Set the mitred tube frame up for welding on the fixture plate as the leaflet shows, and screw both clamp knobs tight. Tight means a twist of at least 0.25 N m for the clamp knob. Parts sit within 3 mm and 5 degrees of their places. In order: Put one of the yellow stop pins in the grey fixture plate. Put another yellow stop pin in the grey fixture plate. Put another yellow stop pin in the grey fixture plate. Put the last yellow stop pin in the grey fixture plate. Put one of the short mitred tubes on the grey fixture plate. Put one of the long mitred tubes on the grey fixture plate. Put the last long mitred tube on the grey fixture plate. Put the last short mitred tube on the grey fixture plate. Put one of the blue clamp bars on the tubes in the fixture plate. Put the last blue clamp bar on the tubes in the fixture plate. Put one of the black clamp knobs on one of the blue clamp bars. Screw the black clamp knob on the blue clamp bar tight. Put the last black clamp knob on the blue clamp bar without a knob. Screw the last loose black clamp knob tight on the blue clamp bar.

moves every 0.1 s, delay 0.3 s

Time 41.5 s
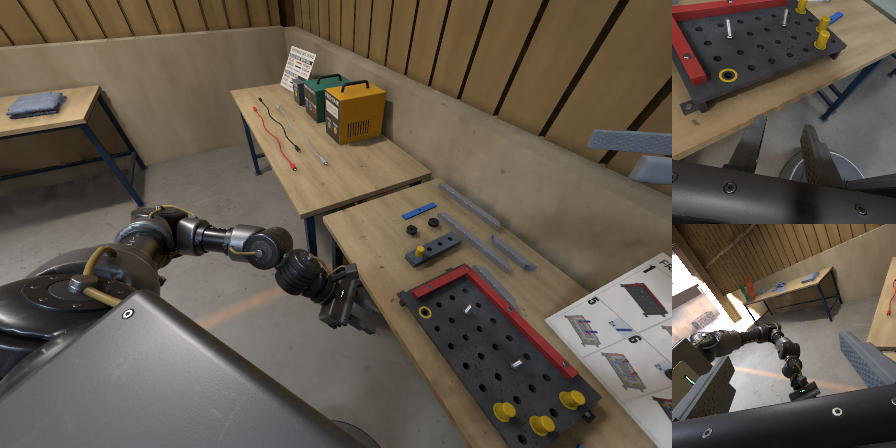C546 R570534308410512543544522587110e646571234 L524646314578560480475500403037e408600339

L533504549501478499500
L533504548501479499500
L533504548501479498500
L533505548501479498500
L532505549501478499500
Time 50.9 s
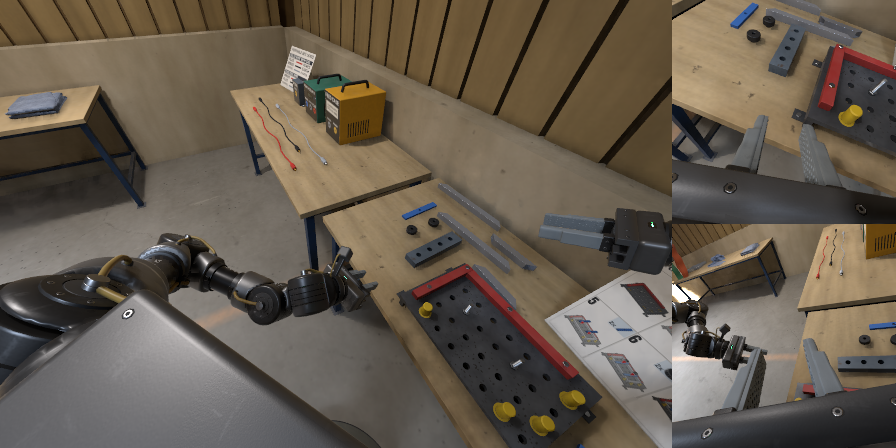C546 R591585329430537561569513571040e646582228 L516645341563557553564500424034e406611330

R523553520496508493500 L440497514499492501500
R523551520495508493500 L440496515499492501500
R523552520495508493500 L439496515499493500500
R523550520495508493500 L440495514499493500500
R523551519495509493500 L440495514499493501500
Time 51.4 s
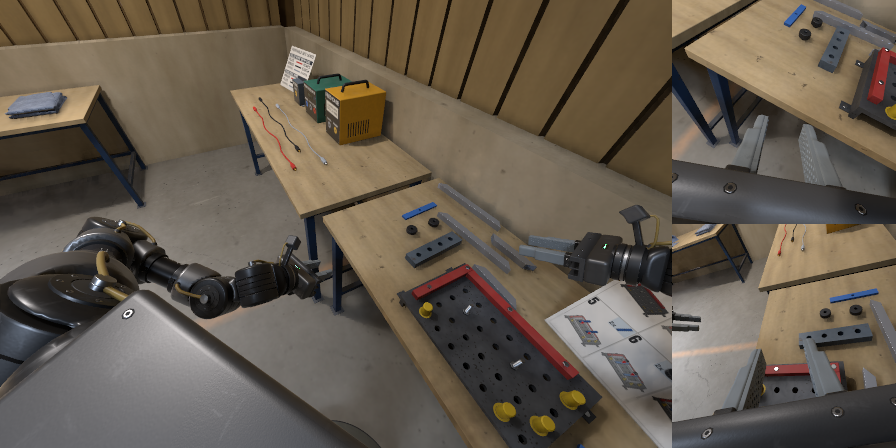C546 R601609338442548566579509561040e643586230 L489643348555559559573500431034e386596327

R523551519495509493500 L440495514499493501500
R523551519495508494500 L440496514499493501500
R524551519494508494500 L440496514499493501500
R523551519494508494500 L441496514499493501500
R520552517495508494500 L451496512499494501500
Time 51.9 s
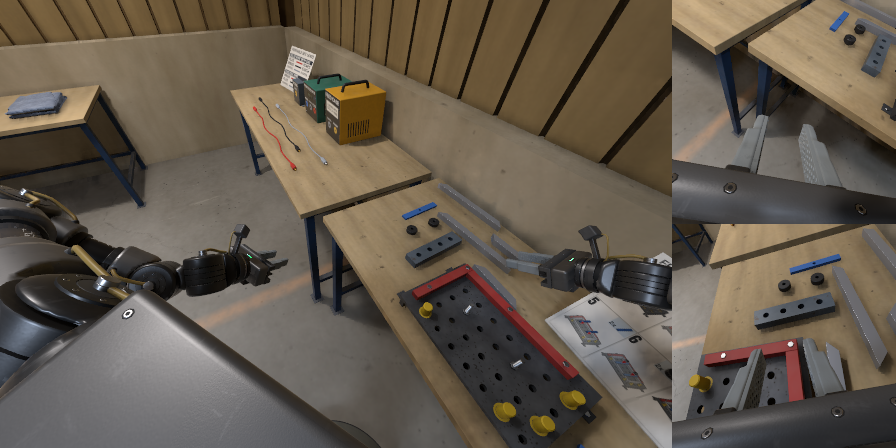C546 R613634348458559568587505550040e638591238 L459641355547560564581500441034e368569318

R517550515496507495500 L464497508500495501500
R511541510497505497500 L481498504
R507530506 L493499502500499500500
R503516502
L500500500
